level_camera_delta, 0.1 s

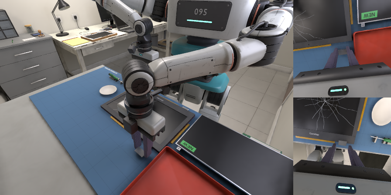R -14 394 641, 1 100 0, -73 1 68, 50. L -23 413 271, 0 100 1, 73 0 -69, 34. Base. Camera 443, -1 61 79, 100 2 0

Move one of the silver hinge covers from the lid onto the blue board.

R500500500500500500500 L501506501500500500466 B500500500
